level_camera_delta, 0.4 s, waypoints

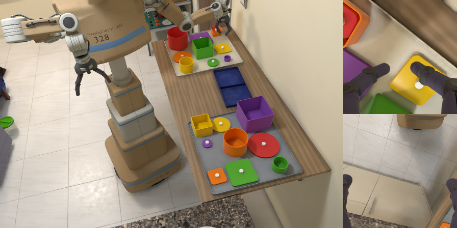R -424 854 962, 0 100 0, 88 0 48, 126, tips 0 -74 146, 0 74 147. L 246 1112 1700, 6 99 9, 79 1 -62, 27, tips 0 23 146, 0 -21 146. Base. Camera 2095, -7 74 67, 100 9 0

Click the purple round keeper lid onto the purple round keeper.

R500500500 L504505488491504506499i500500500 B500500500
